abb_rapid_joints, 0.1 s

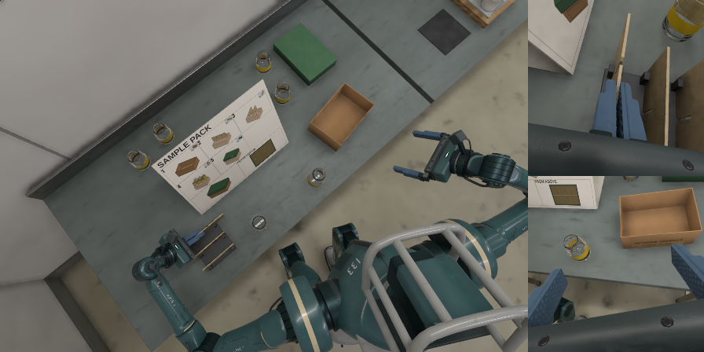R joints 31 82 9 144 -80 75 22, 343 -221 293, 60 44 -67, 61 -79 3, 110. L joints -19 58 35 95 -71 93 -76, 352 437 72, 27 -71 -65, -94 -35 -1, 2. Torso joints 379. Base. Camera 247 248 1121, 20 -8 -98, -35 -94 0
T_ROB_R: MoveAbsJ [31.0,81.7,9.3,143.8,-79.8,75.1,22.4], vmax, fine, tool0;
T_ROB_R: g_MoveTo 110.0;
T_ROB_L: MoveAbsJ [-19.3,57.6,34.6,94.7,-71.2,93.2,-76.3], vmax, fine, tool0;
T_ROB_L: g_MoveTo 2.1;
Set_torso [379.3];
Set_base [0.0,0.0,0.0];

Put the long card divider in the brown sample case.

T_ROB_R: MoveAbsJ [32.0,82.6,8.4,143.6,-79.2,74.4,22.4], vmax, fine, tool0;
T_ROB_L: MoveAbsJ [-19.2,57.8,34.8,94.6,-71.1,93.3,-76.2], vmax, fine, tool0;
T_ROB_L: g_MoveTo 0.0;
